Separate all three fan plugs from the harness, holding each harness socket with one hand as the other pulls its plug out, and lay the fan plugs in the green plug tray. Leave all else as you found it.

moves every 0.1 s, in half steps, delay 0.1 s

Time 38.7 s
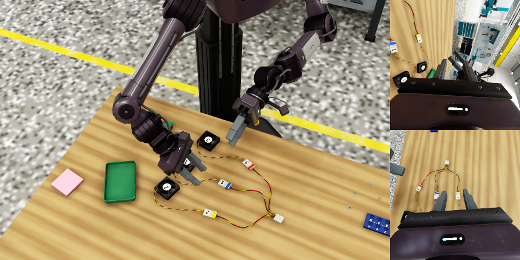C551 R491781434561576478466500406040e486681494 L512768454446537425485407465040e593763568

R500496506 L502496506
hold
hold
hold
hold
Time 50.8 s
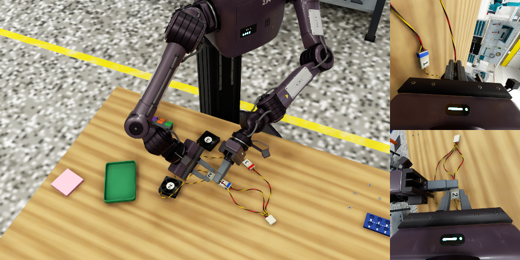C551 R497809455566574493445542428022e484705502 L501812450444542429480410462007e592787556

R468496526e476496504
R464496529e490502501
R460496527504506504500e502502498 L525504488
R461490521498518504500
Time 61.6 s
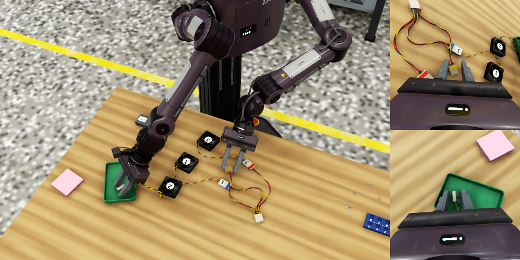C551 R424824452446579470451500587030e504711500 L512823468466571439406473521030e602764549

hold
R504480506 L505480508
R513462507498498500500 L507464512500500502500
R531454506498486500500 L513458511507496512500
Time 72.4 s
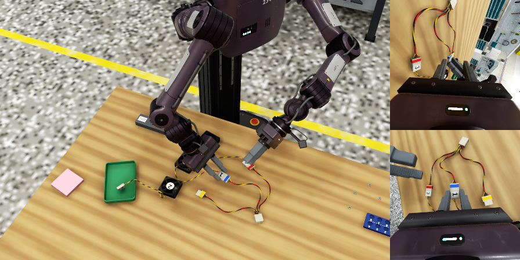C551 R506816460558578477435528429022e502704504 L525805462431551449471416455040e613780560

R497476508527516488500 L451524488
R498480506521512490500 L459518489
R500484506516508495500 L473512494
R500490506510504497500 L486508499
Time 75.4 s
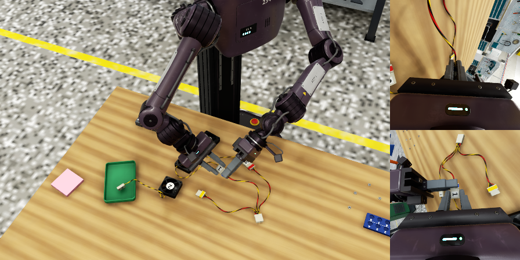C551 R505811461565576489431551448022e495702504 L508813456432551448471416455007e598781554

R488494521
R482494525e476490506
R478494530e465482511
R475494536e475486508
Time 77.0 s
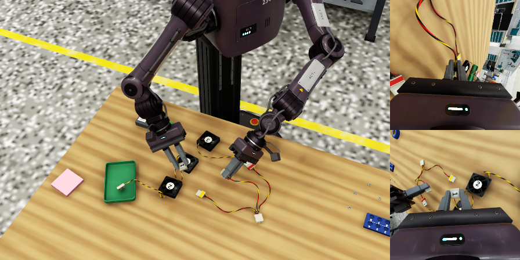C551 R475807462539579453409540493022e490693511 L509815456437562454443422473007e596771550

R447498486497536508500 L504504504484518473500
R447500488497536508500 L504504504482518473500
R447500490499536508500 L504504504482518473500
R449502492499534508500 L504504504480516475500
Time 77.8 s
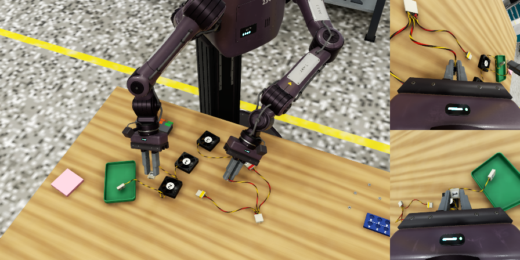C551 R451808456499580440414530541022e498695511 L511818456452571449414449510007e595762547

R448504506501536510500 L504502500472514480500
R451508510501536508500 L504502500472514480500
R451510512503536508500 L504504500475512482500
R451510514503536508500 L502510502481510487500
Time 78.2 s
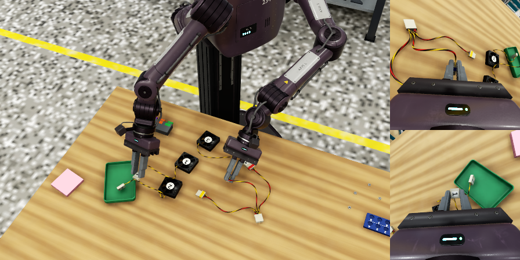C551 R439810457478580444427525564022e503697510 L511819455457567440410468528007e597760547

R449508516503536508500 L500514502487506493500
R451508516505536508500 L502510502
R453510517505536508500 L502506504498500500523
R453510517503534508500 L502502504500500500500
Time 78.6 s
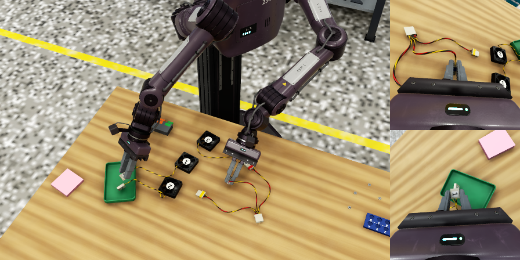C551 R428813459459579455446519582022e506702508 L512822455458564436409477536007e598761548

R455508517503532508500
R465506515502526506500
R477504512502518504500
hold
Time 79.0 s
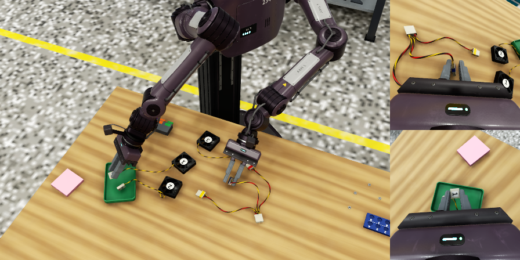C551 R419815462446578468466515593022e506706504 L512823455458564436409477536025e598761548

R498498504500502502500
hold
L500498502
hold
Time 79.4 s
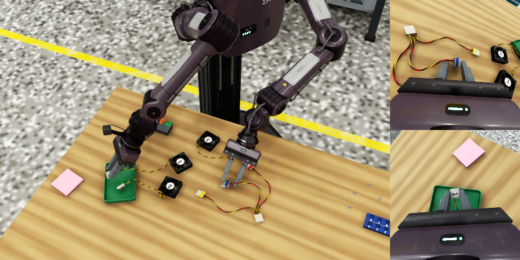C551 R417815463444577470469514594022e507707504 L512823455458564436409477536030e598761548

hold
hold
hold
R504510504e492506495
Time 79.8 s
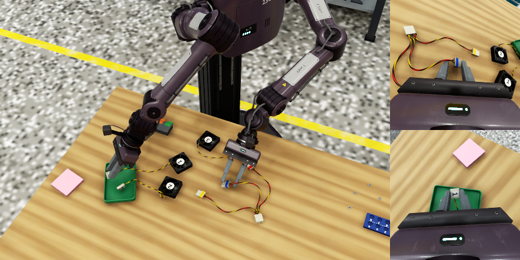C551 R417815463444577470469514594022e506708504 L512823455458564436409477536030e598761548

R508524503
R508530501
R506530504500500498500
R504524504
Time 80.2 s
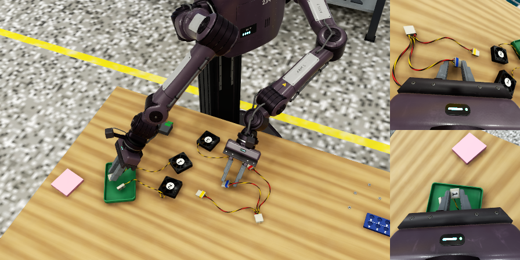C551 R419820463444577470469514594022e506710502 L512823455458564436409477536030e598761548

R504516504498500500510
R504506504500500500508
R502500504500500500500
hold
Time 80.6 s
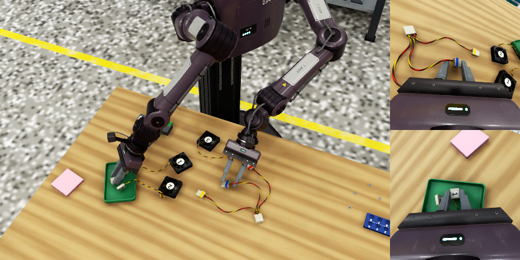C551 R419824463445578470470514594022e505712500 L512823455458564436409477536030e598761548

hold
hold
hold
hold
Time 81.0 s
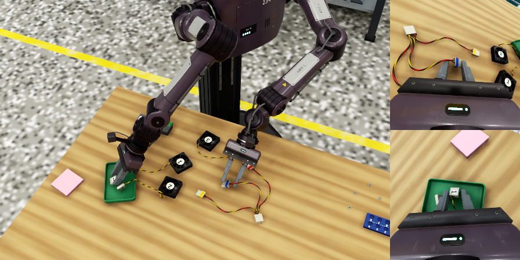C551 R419824463444578470470515594030e505713500 L512823455458564436409477536030e598761548

hold
hold
hold
R504478506 L507482514
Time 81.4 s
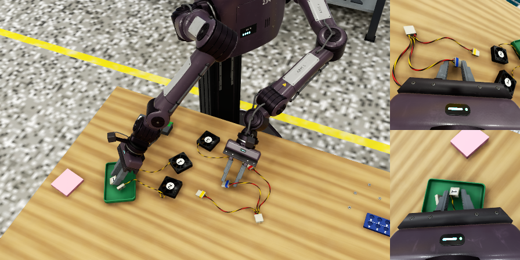C551 R419824463444578470470514594030e505713500 L512823455458564436409477536030e598761548

R512460505500498500500 L516466525500500502500
R530454502500486502500 L524460532507496510500
R548458494498474502500 L526462530515490517500
R555468488498468502500 L524472524520488523500
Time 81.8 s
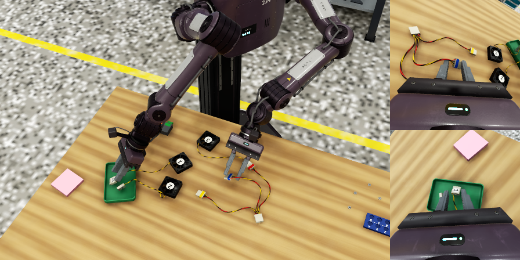C551 R423818463446577468465514593030e509708504 L515817459457564436410473534030e604759549

R555480484498464502510 L519484519522486524510
R555486484498462504500e519490519 L519488515524486526500
R555486484498462504500 L517488515524486526500
R559484486498462502500 L517488517522486526500
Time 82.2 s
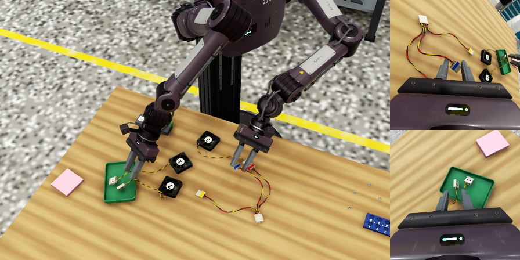C551 R435813459454576453442514580030e515704510 L519813463451566442414452518030e611762552

R559484486498464502500 L519486517522486526500
R557484488498464504500 L521486516524486526500
R557486490498462504500 L519486517524486526500
R560490492500462502500 L517486515522486526500
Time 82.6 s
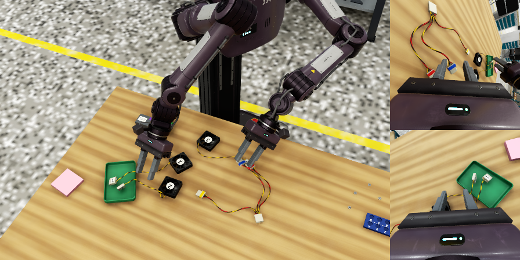C551 R448810456467574441421513560040e519702515 L524810466444565448425434499040e616766555

R560490494500464502500e499490510 L517486515522486526500
R558492500498464502500 L519486515522486526500
R560494504498462502500 L519486517522486526500
R563496505498462502500 L519486515522486526500
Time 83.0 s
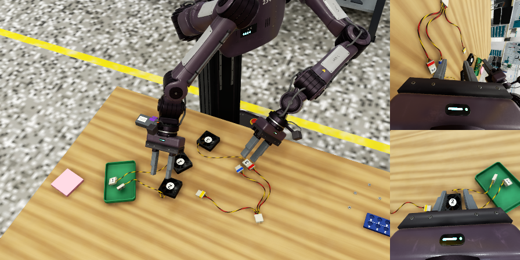C551 R461808454483573434407511536040e520699518 L528807469437561453441422479040e620770559

R561498510498462502500 L519486515522486526500
R561500514498462502500 L517486513520488525500
R561502516498464502500 L515488511518490521500
R562506520498464502500e494500496 L509492509511494513500
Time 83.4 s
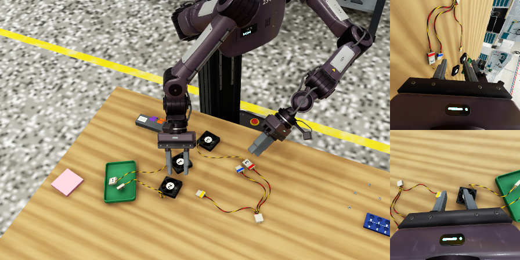C551 R474808456501572431401509507040e520699518 L532805471430556455460418460040e623775563

R564508521498462502500e491500493 L507494508507496508500
R564508525498462502500e495504490 L502496504
R562510530500462504500e497508490
R563514533500462504500
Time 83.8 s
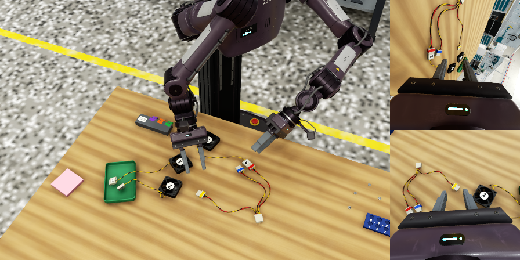C551 R488810460519572433402507479040e519699518 L533803472428553456468418453040e624777565

R565516535498462502500
R565516537498462502500
R563516539498462502500
R563516539498462502500
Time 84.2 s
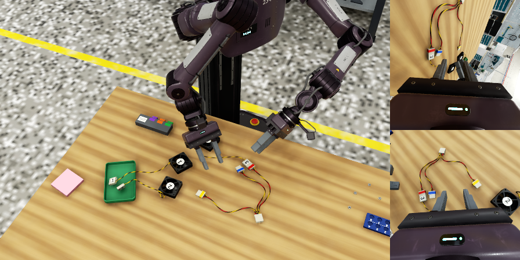C551 R502813467535572440412504452040e519701515 L533804472428553456467418453040e624777565

R563516539500464502500
R563514539500464504500e512510503
R559514538498464504500e512510501
R546512531498470502500
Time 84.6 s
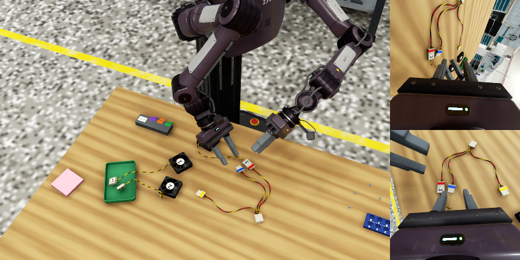C551 R516817475549573452429501430040e522704515 L533804472428553456467418453040e624777565

R532508522500480500500
R517502513500490500500
hold
hold
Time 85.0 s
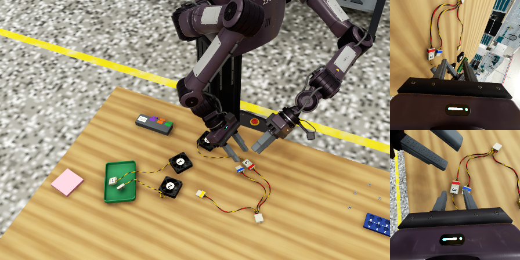C551 R524820479555573460441500419040e524706515 L533804472428553456467418453040e624777565

hold
hold
R504510502500500500490
R508522501
R512526499500502500500
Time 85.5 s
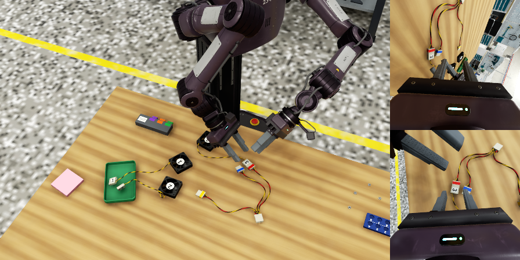C551 R524820479555573460441500419040e524706514 L533804472428553456467418454040e624777565

R514520495
R514514495
R514506495
R512506495
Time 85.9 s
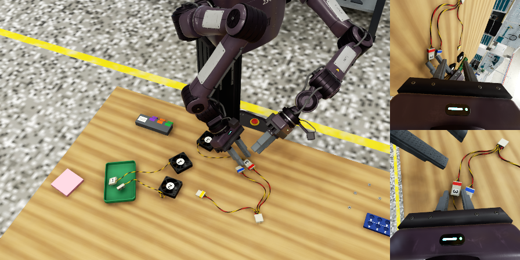C551 R527825478555573459440500420030e526710513 L533803472428553456467418453040e624777565

R510506495500500500470
hold
hold
R504504504
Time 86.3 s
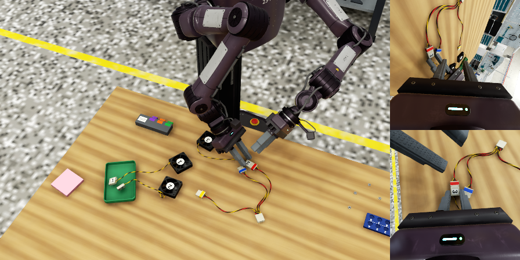C551 R528825477554573458440499420022e527710514 L533804472428553456467418453040e624777565

R504502504
R500486502508500497500
R494470500516504493500
R482466497521508490500
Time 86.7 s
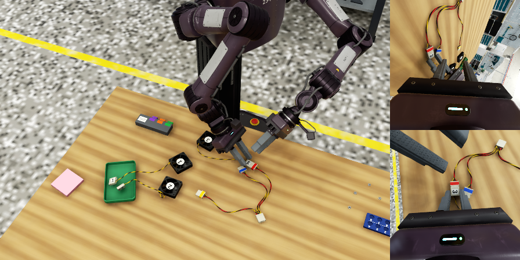C551 R528824477555574460440501420022e527709515 L533804472428553456467418453040e624777565

R472468498529512490500
R470470496533514488500 L500498504
R471472494531514488500 L498500502
R472474496531516488500 L488508499500498500500
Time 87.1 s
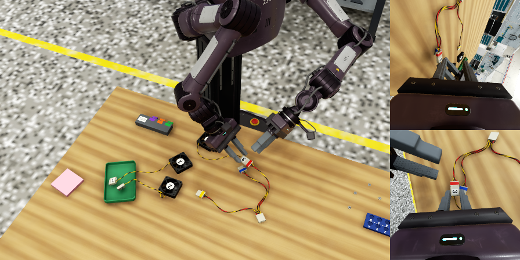C551 R523817476558576471434523428022e520703514 L533803472428553456467418454040e624777565

R472472496531516486500 L472516498502496502500
R472472498529516486500e451490484 L460520497502494502500
R474476498527514488500e443484488 L452522496500494500500
R484482499519510491500e449484492 L464520499500494500500
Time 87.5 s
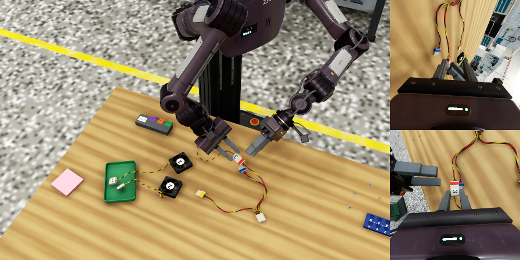C551 R517812475563575482430545445022e510701510 L527807471428553455469418452040e620779563

R492488501510506495500e466490497 L478512500
R498494502504502498500
hold
hold
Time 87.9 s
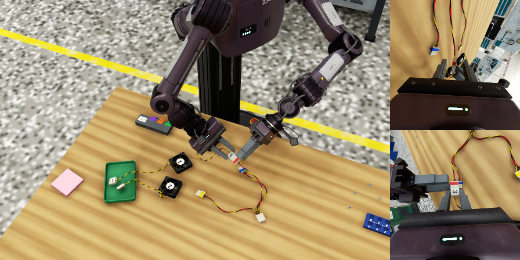C551 R514809474566574486430554453022e502698510 L521810470430553453470418451040e616781562

hold
L492506497502502500500
L485514491504502498500
L485514491
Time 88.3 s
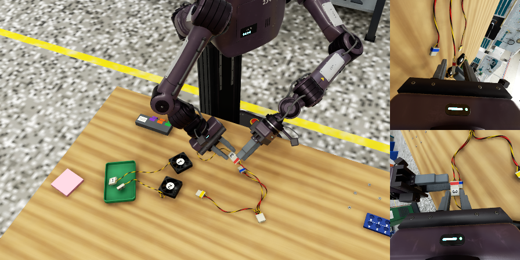C551 R514809474566574486430554453022e502698510 L521811470429554454470418450040e615780561

L489510493
L494504498500500500500
L498500502
L500500502
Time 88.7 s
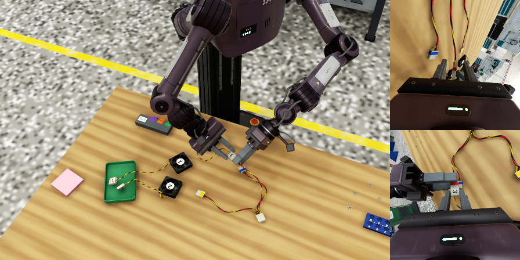C551 R514809474566574486430554453022e502698510 L518813468430555455469419450040e612780559

L500498502500500500460
hold
L500498502
hold
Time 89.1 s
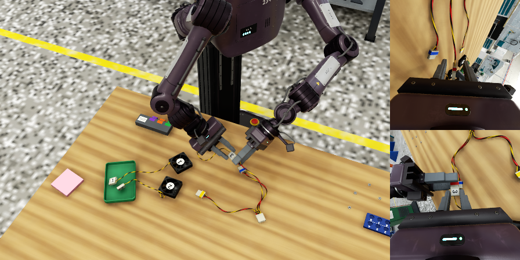C551 R514809474566574486430554453022e502698510 L518813468430555455469420449038e612780559

hold
hold
hold
hold
hold
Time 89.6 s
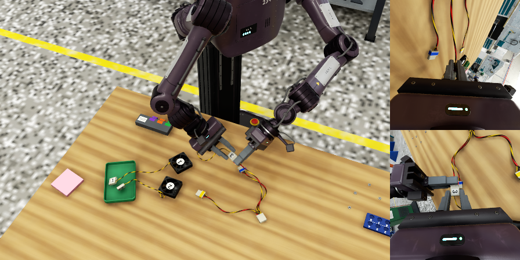C551 R514809474566574486430554453022e502698510 L518814468430555455469420449007e612780559

hold
R500498504500500500510
R500498504500500500506
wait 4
R504500500
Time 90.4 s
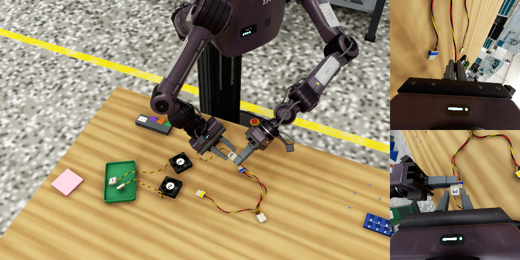C551 R514809474566574486430554453028e502698510 L518813468430555455469420449007e612780559

R510502495502502502500
R510502495504504502472
hold
hold
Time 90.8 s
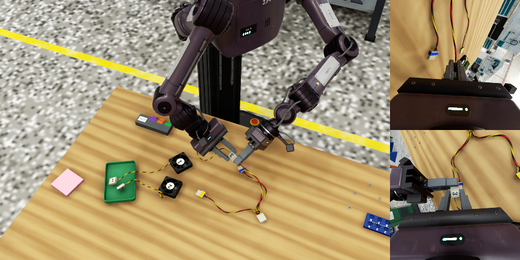C551 R515810473565575486429554455023e503698510 L518814467430555455469420449007e612780559

hold
R496496506
R489494515
R484492523
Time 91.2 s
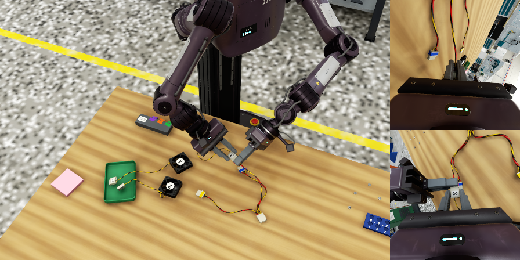C551 R515810473565575486429554455022e503698510 L518813468430555455469420449007e612780559

R480492530e482492501
R478490532e469482508
R473488536502500502500e469480512
R466484531498508502500e483480515
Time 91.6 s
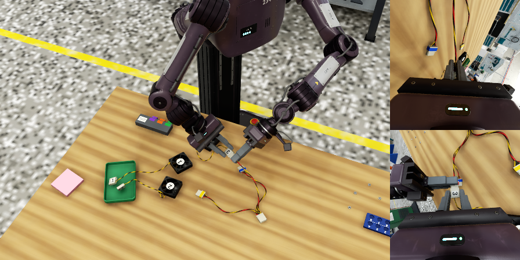C551 R512809477565574485429554455022e499695511 L517813468429555456469420449007e612780559

R458486525496520506500e495482518 L500498504500500500500
R449490516497530510500 L502498504500502498500
R444494500497534512500 L506500504497502492500
R441498488495536512500 L506502506495504486500
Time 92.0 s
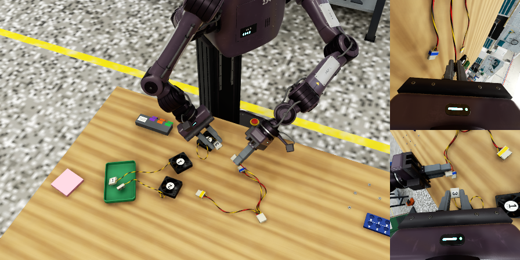C551 R502806482559577475421550465022e497691516 L518813468430556456468420450007e612779559

R441500486495536512500e518504503 L506502506495504484500
R441500486497536512500e524506500 L508504505495506482500
R443500488497536512500 L513506507492508475500
R441500488497536512500 L517506509490508469500
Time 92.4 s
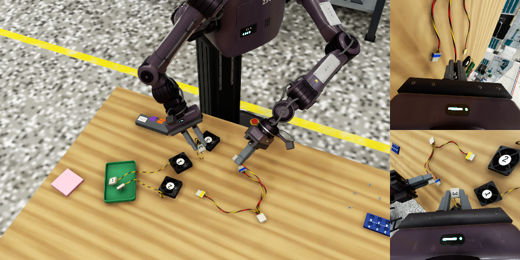C551 R489806479543580459410542487022e500690517 L520815468435562456457422454007e612776557

R439500488497536512500 L515506511488508469500
R439500490497536512500 L515506509488508469500
R439502490497536514500 L517506507490508467500
R437504491499536514500 L519506507488508467500
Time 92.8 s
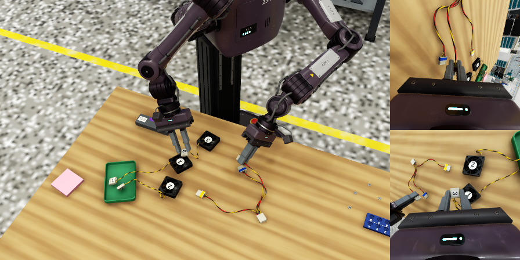C551 R476806476523582448406533512022e504690518 L523816470448572454437431463007e612770555

R437504491501536514500 L519506507486506469500
R437504493501536514500e532516500 L517504507486504469500
R437504495501536512500e528518498 L517504507486502469500
R436506497503536512500e531526492 L517504507484502469500e491472489
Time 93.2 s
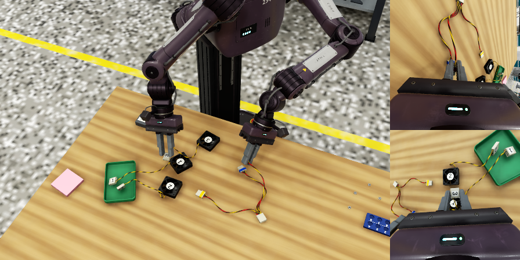C551 R462808473499584445410524537022e511693518 L527818470464578448421446473007e611764552

R436510497503536512500e531530486 L516502505482502469500
R436510497505536512500e527530484 L518502505482500469500
R436510499507538512500e521532482 L519504507482500471500
R436510499507538512500e514532479 L518502505482500471500
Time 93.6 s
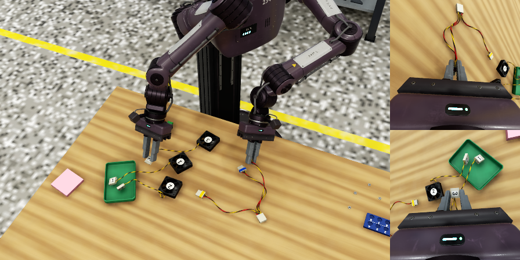C551 R447810472478584451422515561022e516699515 L530819471482577438409463480007e609758550

R436510499507536512500e508534475 L516502505480500471500
R436512499507536512500e502534474 L512508505484500475500
R436512501507536512500 L508512505491498485500
R446508500505532510500 L506512504495498492500
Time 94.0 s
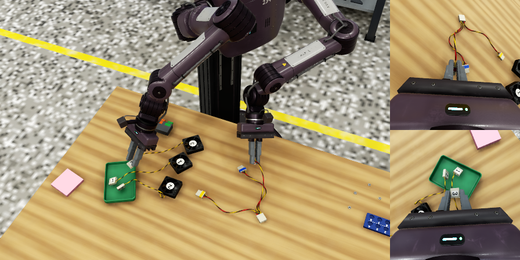C551 R433813471459584464442506581022e517706510 L534820472497570428403480484007e606756549

R460504501505524508500 L504510504
R476502504502514506500 L502504504498500500523
hold
L500498504
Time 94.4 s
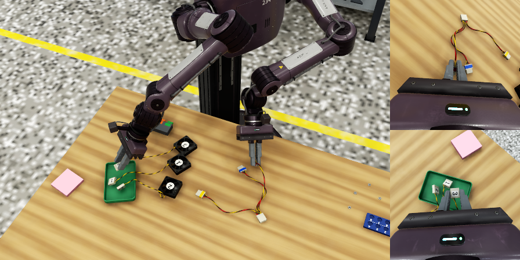C551 R423815470448582476458500591022e516711506 L535823472500568427403483484007e605756549

hold
hold
hold
hold
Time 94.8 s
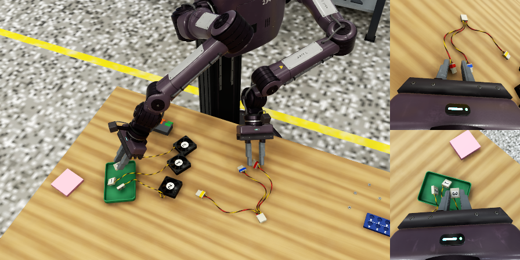C551 R423815471448582476458500591022e516711506 L535823472500568427403483484030e605756549

hold
hold
hold
hold
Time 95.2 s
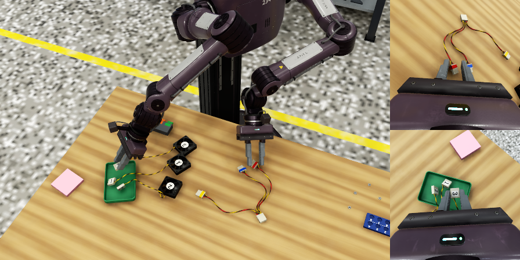C551 R423815471448582476458500591022e516711506 L534823472500568427403483484030e605757549

hold
hold
hold
hold
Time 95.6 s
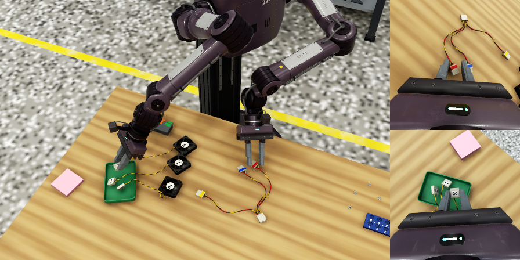C551 R423815471448582476458500591022e516711506 L534823472500568427403483484030e605757549

hold
hold
hold
hold
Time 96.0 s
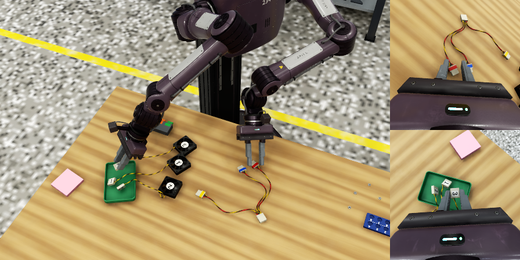C551 R423815471448582476458500591022e516711506 L535823472500568427403483484030e605757549

hold
R504510504
R506524504
R506532504
